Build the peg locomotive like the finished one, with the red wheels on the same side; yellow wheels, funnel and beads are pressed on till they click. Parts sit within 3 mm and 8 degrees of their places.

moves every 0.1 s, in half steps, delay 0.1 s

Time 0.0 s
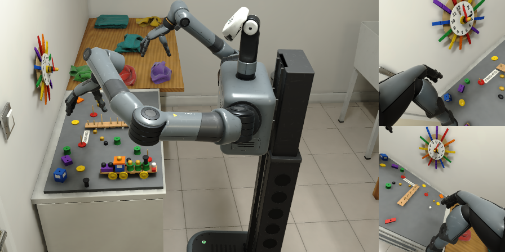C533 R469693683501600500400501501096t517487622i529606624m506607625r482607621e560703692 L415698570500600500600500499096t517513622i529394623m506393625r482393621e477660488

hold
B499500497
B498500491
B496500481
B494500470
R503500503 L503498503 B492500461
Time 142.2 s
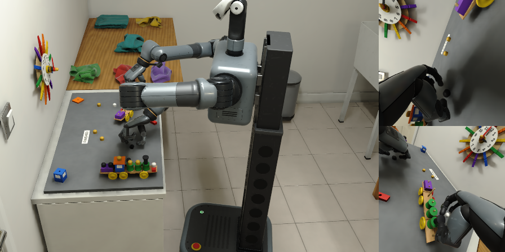C533 R442744685500600501416501446008t517528608i525561609m506545564r486543556e542708739 L449761599492585448599512505018t517478608i526430609m506456575r487460566e460673554

L499510499e499492513
L500504500e499496510
L500502500
hold
L500500500
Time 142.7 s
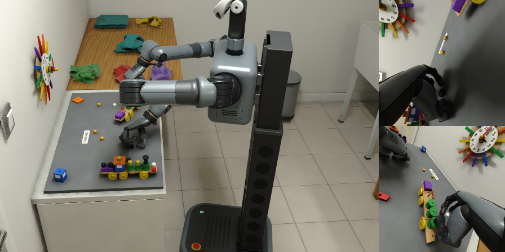C533 R442744685500600501416501446008t517528608i525561609m506545564r486543556e542707739 L449763599492585448599512505018t517478608i526430609m506456575r487460566e459672556

hold
hold
hold
Lt501495500i500505500
hold
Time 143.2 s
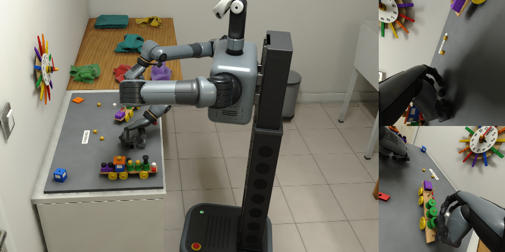C533 R442744685500600501416501446008t517528608i525561609m506545564r486543556e542707739 L449763599492585448599512505017t517477608i526431609m506456575r487460566e459672556

Li499505500
Lt500498500i500505500
Lt500498500i500505500
Li500505500
Lt500497500i500505500
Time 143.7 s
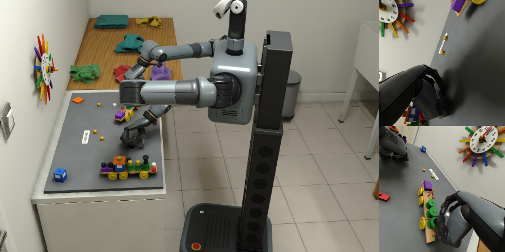C533 R442744685500600501416501446008t517528608i525561609m506545564r486543556e542707739 L449763599492585448599512505008t518472608i525439609m506456575r487460566e459672556

Lt500497500i500505500
Lt500499500i500501500
Lt500499498i500502498m500500499
Lt501496498i500504497m500500497r500500497
Lt501494497i500506496
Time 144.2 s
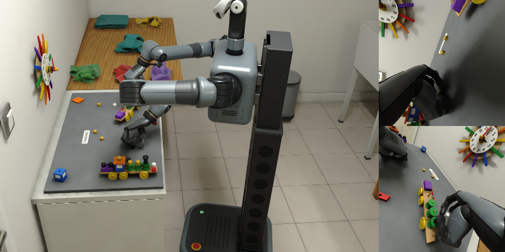C533 R442744685500600501416501446008t517528608i525561609m506545564r486543556e542707739 L449763599492585448599512505005t517471608i525442609m506456574r487460566e459672556

Lt501495498i500504498m500500497r500500497
Li500504499m500500497r500500497
Lt501496499m500500497r500500497
Lm500500497r500500497
Lm500500497
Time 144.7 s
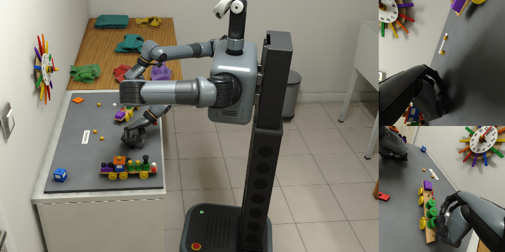C533 R442744685500600501416501446008t517528608i525561609m506545564r486543556e542707739 L449763599492585448599512505005t517470608i525443609m506456569r487460561e459672556

hold
Lm500500498r500499499
hold
L499494499501498499500
L494476497508498497500
L490468496518500496500
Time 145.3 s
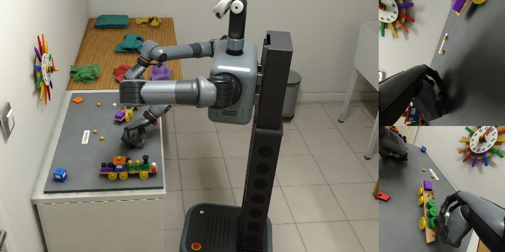C533 R442744685500600501416501446008t517528608i525561609m506545564r486543556e542707739 L448761599493586450599511506005t517470608i525443609m506456566r487459559e460670553

L486478492527500495500
L481490490534500494500
L479498490535500492500
L479500490535500492500i500504497r500499499
L481500490535500495500i500504498
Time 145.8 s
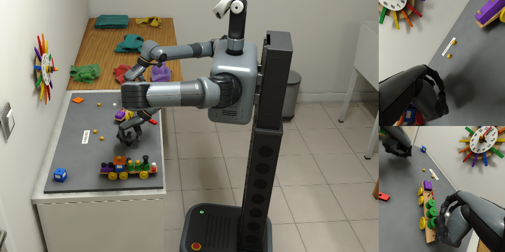C533 R442744685500600501416501446008t517528608i525561609m506545564r486543556e542707739 L443758598499598478600503509005t517470608i525443609m506456566r487458559e466665534

L481500490535500495500
L481500490535500492500
L481502490535500492500
L479502490535498492500t501495498i500505497
L480502489535498492500m500499499r500500499
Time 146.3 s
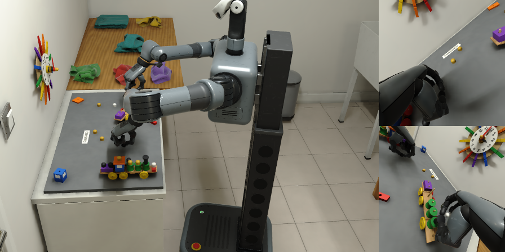C533 R442744685500600501416501446008t517528608i525561609m506545564r486543556e542707739 L438759596504599511599495509005t517470608i525443609m506456566r487458558e477665517

L481502490537500494500
L481502490535500495500m500499498
L480504489535500492500t501494498i499506497
L480506492532500493500t501496498i500504498r500499499
L486514495525500497500t501495498
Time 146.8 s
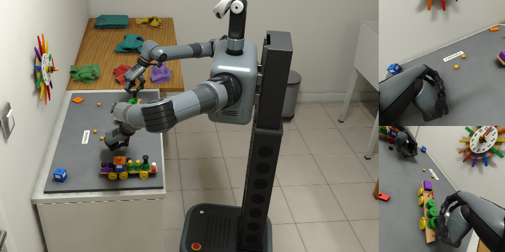C533 R442744685500600501416501446008t517528608i525561609m506545564r486543556e542707739 L433759595510590542599486506005t517470608i525443609m506455564r486458557e486666508

L491518494516500498500t501496498m500501501r500500501
L496512499507500498500r500501501
hold
hold
hold
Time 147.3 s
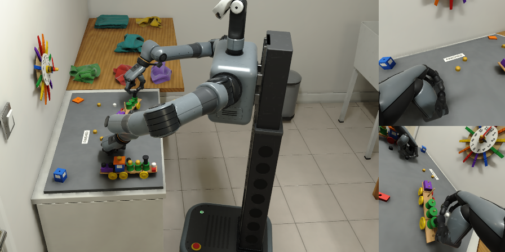C533 R442744685500600501416501446008t517528608i525561609m506545564r486543556e542707739 L432762594510587549599485505005t517470608i525443609m506456565r487458558e486667507

hold
hold
L497500503
L496500504
L494504503
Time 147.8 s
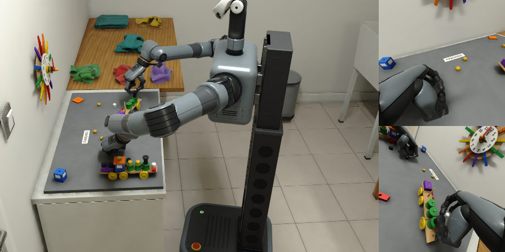C533 R442744685500600501416501446008t517528608i525561609m506545564r486543556e542707739 L432762595510587549599485505005t517470608i525443609m506456565r487458558e486668508

L497506500
hold
hold
hold
hold
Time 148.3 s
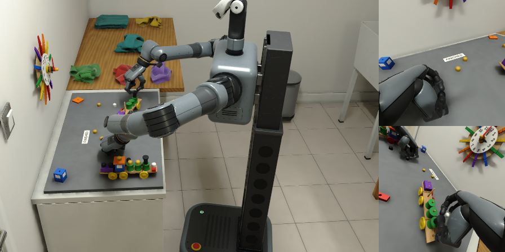C533 R442744685500600501416501446008t517528608i525561609m506545564r486543556e542707739 L431762595510587549599485505005t517470608i525443609m506456565r487458558e485668508

Lt501498499i500502499
Lt500501500i500499500
hold
Lt500502500i500498500
Lt500505500i501493500m500500503r500501503
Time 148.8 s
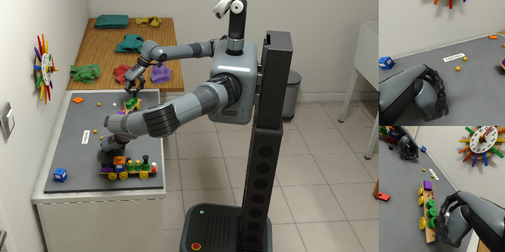C533 R442744685500600501416501446008t517528608i525561609m506545564r486543556e542707739 L432762595510587549599485505006t517471608i525442609m506456565r487458558e485668508

Lt500508500i501488500m500500506r500501505
Lt500505500m500500506r500501505
Lt500501500m500500506r500501505
Lm500500504r500501504
Lm500500503
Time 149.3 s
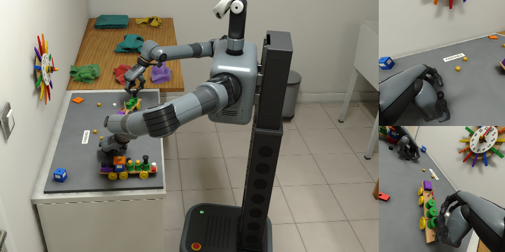C533 R442744685500600501416501446008t517528608i525561609m506545564r486543556e542707739 L431762595510587549599485505018t517478608i526430609m506456573r487460564e485668508

L500488497
L500472494r500500501
L498456490
L497446489
L498450490
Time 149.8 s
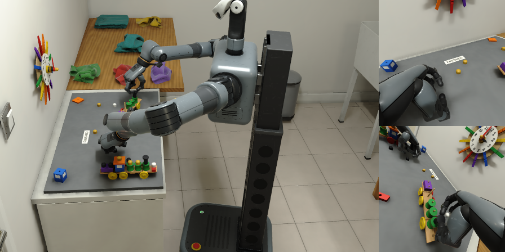C533 R442744685500600501416501446008t517528608i525561609m506545564r486543556e542707739 L431755593510587549599485506018t517477608i526430609m506456574r487460567e490663506

L498464493
L499480496
hold
hold
L500506503492504503500
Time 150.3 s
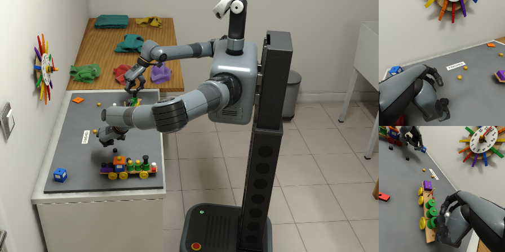C533 R442744685500600501416501446008t517528608i525561609m506545564r486543556e542707739 L431748592510587549599485505018t517477608i526430609m506456574r487460567e492661504

L501514504480508506500
L500516506475512509500
L500518506470514510500
L502518507470514510500e468496530
L502518507470514510500
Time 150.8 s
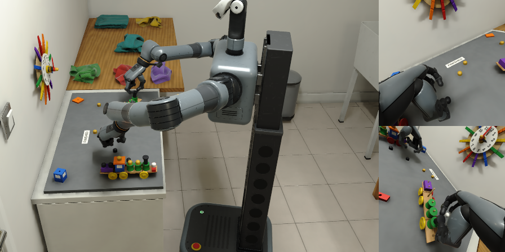C533 R442744685500600501416501446008t517528608i525561609m506545564r486543556e542708739 L431753592508595529600492498018t517477608i526430609m506456574r487460567e486661509

L501520504469514509500
L501520504470512510500
L501516504475510509500
L501512504480508506500
L500508503489506503500
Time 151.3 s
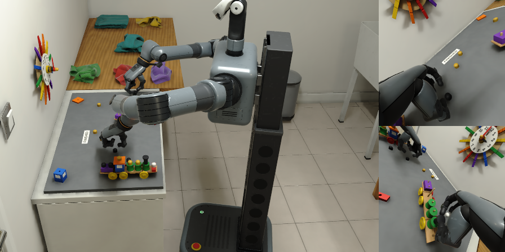C533 R442744685500600501416501446008t517528608i525561609m506545564r486543556e542708739 L431758593502600501599498487018t517477608i526430609m506456574r487460567e478662517

hold
hold
hold
L500514500t500495500i499505500
L501528499
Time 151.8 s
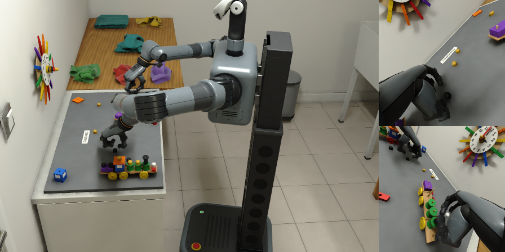C533 R442744685500600501416501446008t517528608i525561609m506545564r486543556e542708739 L431760593501600500599499486016t517476608i526431609m506456574r487460567e477663517

L501528499i499505500
L500520500i499506500
L500510500501500501500
Lt500499500i499506500
Lt500498500i499506500
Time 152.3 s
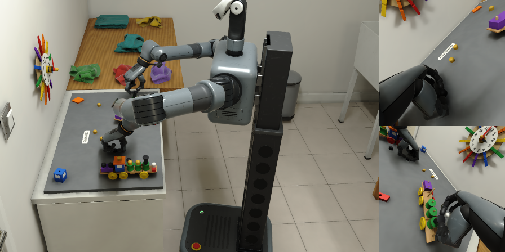C533 R442744685500600501416501446008t517528608i525561609m506545564r486543556e542708739 L431764593501600500599499486008t517472608i525439609m506456574r487460567e476665518

Lt500497500i499506500
Lt501499499i500502498
L500496500t501497498i500503497m500500498r500499498
L500478506t502494497i500504496m500500497r500500497
L500458517500504500500t501495498
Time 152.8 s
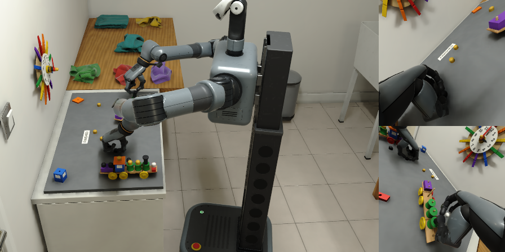C533 R442744685500600501416501446008t517528608i525561609m506545564r486543556e542708739 L431763593501600500599499486005t517471607i525443608m506456573r487459566e476664518

L501456548500512500500t501494498i500506497m500500497r500500497
L500462578500520500500m500500497r500500497
L500472598499524499500m500500497r500500497
L500478603500526500500m500500497r500500497e461492566
L500480603500526500500e464496568
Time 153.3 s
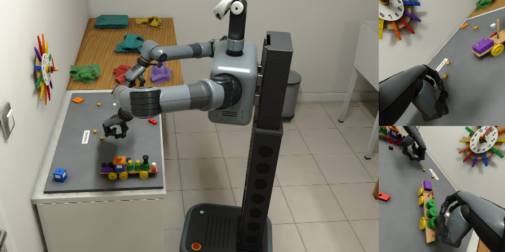C533 R442744685500600501416501446008t517528608i525561609m506545564r486543556e542708739 L431753614501600500595499468004t517470608i525443608m506456568r487460561e469661529

L503480603500526500500m500500497r500499497e468502567
L503480603503526500500e473504568
L501482602503526500500m500500497r500499498
L500480600500526500500
L501484591500524500500
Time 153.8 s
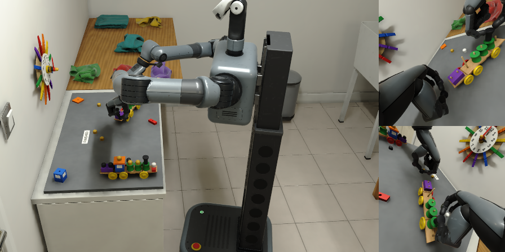C533 R442744685500600501416501446008t517528608i525561609m506545564r486543556e542708739 L431748640501600500585499448004t517470608i525443608m506456565r487459557e462662548

L501498565503516500500m500499499r500499499
L500510537503510500500
L499510513
hold
L500500500
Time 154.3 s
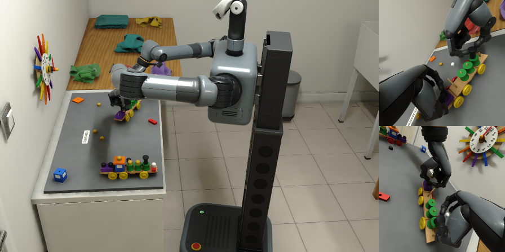C533 R442744685500600501416501446008t517528608i525561609m506545564r486543556e542708739 L431748652501600500579499438005t517470608i525443608m506455563r486458556e460665555

hold
hold
hold
L494500500
L487502502
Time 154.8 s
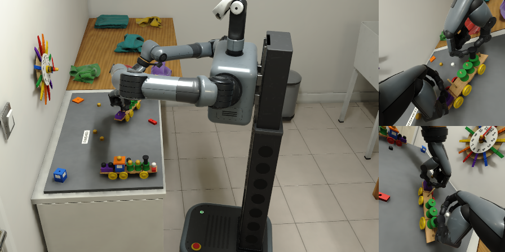C533 R442744685500600501416501446008t517528608i525561609m506545564r486543556e542708739 L431748652501600500579499438005t517470608i525443608m506455563r486458556e460665555

L490504502
L497506500
L500508500
L500510500
L500510500
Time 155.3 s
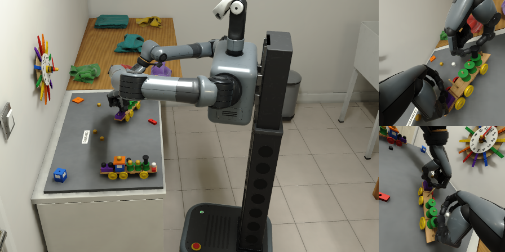C533 R442744685500600501416501446008t517528608i525561609m506545564r486543556e542708739 L429750652501600500579499438005t517470608i525443608m506455563r486458556e460666556

L500508500
Ri499493497
hold
hold
R500506500t502513494i499486492m500500501r500499502 L500508500t502486494i499512494m500501502r500500501
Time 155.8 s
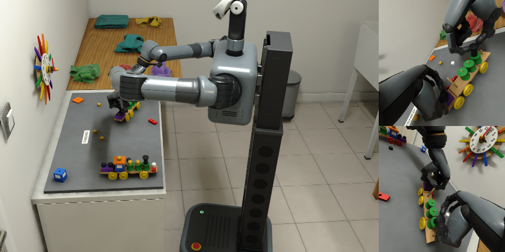C533 R442744685500600501416501446008t517528608i525561609m506545564r486543556e542708739 L429751652501600500579499439005t517470608i525443608m506455563r486458556e460667556

R500512500t504523488i498478485m500500502 L500514500t504477487i498520487r500500502
R500520500t506530482i498472478m500500501 L500518500i498520486
R500528500r500500499 L500526497t505475487i498522485
R500532500t507530482i498471477m500500499 L500532497t506475486i498522484
R499538501 L499536499i498523483
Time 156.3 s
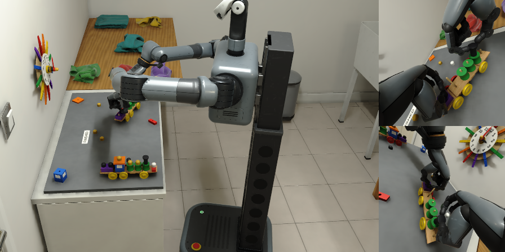C533 R442744684498600501416499446008t515529607i525562609m506545565r487542557e542708738 L429752653500600501579501438004t516470607i525443609m506456565r487458558e459668557

Rt508528485m500500499
L497534497
R499514504i498472479m500500499r500501500 L496524496496500499500t506473486i498524482
R499504504 L496514496
R499494504 L497506494t506472484i498525481m500500499r500500499
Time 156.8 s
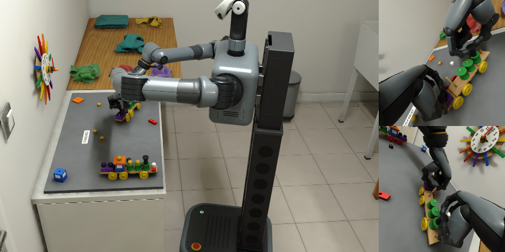C533 R443746684499600501416500446004t513532605i525561609m506545564r486543557e542709738 L429752653501600501579500438004t516470607i525443609m506456565r487457558e460668557

R499488504 L499500496
L499498496t506472483i498526479
R500494503i498471477 Lt506471482i498527478m500499500
R500496503 Lt507471480i498527477
hold
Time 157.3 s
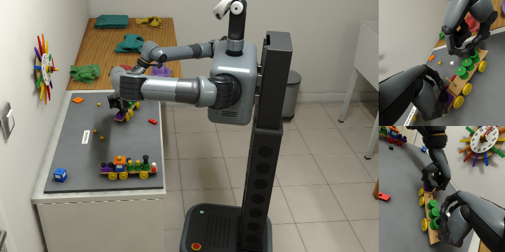C533 R442745684500600501416501445004t513533606i525562610m506545563r486543557e542708739 L429752653501600500579499438003t516469609i525443610m506455564r486458557e460667557

Lt507470479i498527476m500500499
hold
hold
hold
Rt509525486i498471478 Li498527477r500500499
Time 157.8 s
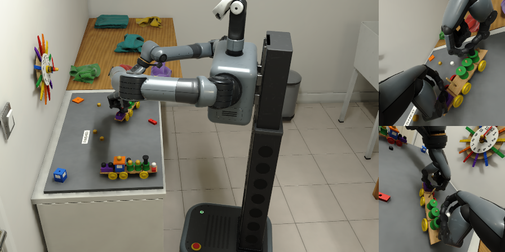C533 R442744684500600501416501445004t513533606i525562610m506545563r486543557e542708739 L429751653501600500579499438003t516469609i525443610m506455564r486458557e460667557

Rt504513494i499484491 Lt503484492i499515491
Rt500499500i500499500 L497500494t500501500i500501500r500500501
Ri500501500 Li500499500r500500501
Rt500498500i500501500 Lt500502500i500498500
Rt500497500i500501499 Lt500503500i500497500
R501496501t500496500i500503499 L500500497t500504500i500496500
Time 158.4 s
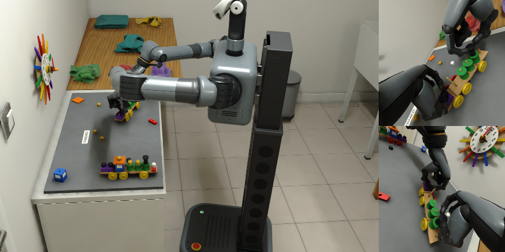C533 R442744685500600501416501446007t512531606i525564610m506545563r486543557e542708739 L429751652501600500579499438006t516471609i525441610m506455564r486458558e460667556

R500480500t502492502i501507499m500499505r500498504 L494492483500498500500t501507499i501490499m500501505r500501503
R493462499500502500500t503493501m500498507r500499505 L485484463500494500500t501510500i501486499m500502507r500501505
R469458500500510500500t503495501i500503499m500498508r500499505 L472486437500490500500t501513500i502485499m500501507r500501505
R443470501500520500500t503498500m500500506r500499505 L464496414500486500500t500508500i501490500m500500506r500501505
R426500501500526500500i500499500m500501504r500499504 L459504404500484500500t500504499m500499504r500501504
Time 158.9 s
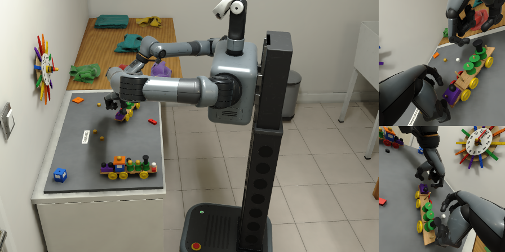C533 R436737685500600501412501452017t516523607i526570609m506543572r487541563e535707738 L424749639501600500583499444028t517484608i527424609m506457572r487459563e462664546

R418528501500528500500m500501503r500499504 L459506402500484500500m500499503r500501503
R418542501500528500500 L459504402500484500500
R419544502501528501500 L459502402499484499500m500500501r500500501
R418544504501528501500 L461502403499484499500e526490450
R418546501501528501500 L459502402500484500500
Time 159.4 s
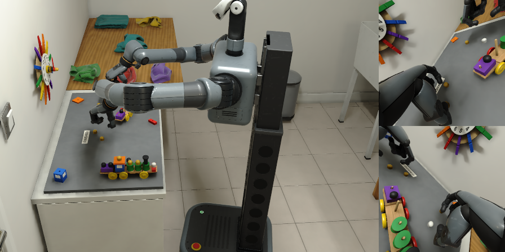C533 R416745685501600501403502474017t517523607i526570609m506544575r487540566e518714728 L414750615501600500590499456030t517485608i527422609m506456575r487460566e469663529

R422544502501526501500 L458502403500484500500
R432540501500524503500 L459504402500484500500
R455534501500516503500 L461502403500484500500
R479530502501508501500 L462502401500484500500
R493518502501504501500 L461502403500484500500
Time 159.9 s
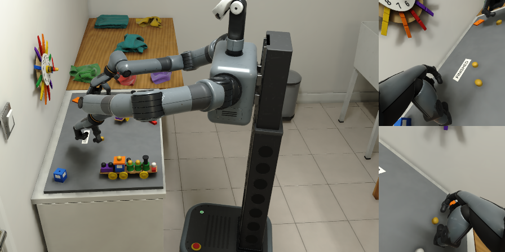C533 R399755685501600502400502494017t517523607i526570609m506544575r487540567e507717718 L403751587501600500596499471029t517485608i527422609m506456575r487460567e477663517

R499506501 L461502403499484499500
L459502402499482501500
L459502404499484501500e515500484
L461502406500484500500
L462502413500486500500
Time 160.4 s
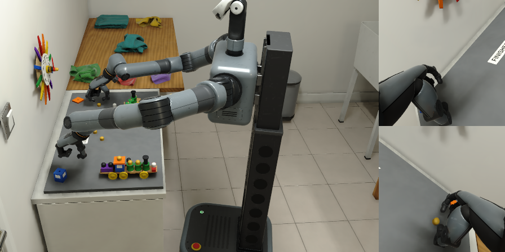C533 R398757685501600502400501495017t517523607i526570609m506544575r487540567e507718717 L392751560501600500599499486029t517485608i527422609m506456575r487460567e482664512

L472502434500490500500
L482500455500492500500
L491500477
hold
hold
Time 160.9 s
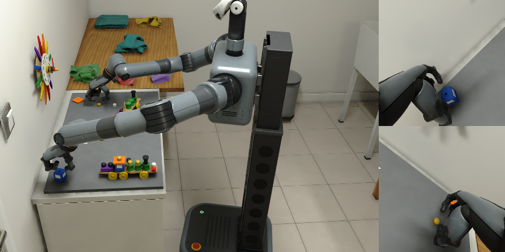C533 R398757685501600502400501495017t517523607i526570609m506544575r487540567e507718717 L387752547501600500600499493029t517485608i527422609m506456575r487460567e483666510

hold
hold
R500516500t500505501i499495500
R500532500
R500532500t500504500i499495500
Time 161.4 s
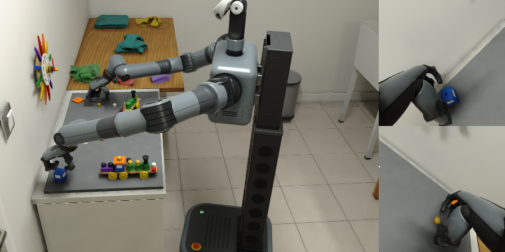C533 R398761685501600502400501495011t517527608i526565609m506544575r487540567e507719717 L387752547501600500600499493029t517485608i527422609m506456575r487460567e483666510

R500520500i499495500
R500510500t500501500i499495500
Rt500502500i499495500
Rt500503500i499494500
Rt500504500i499494500
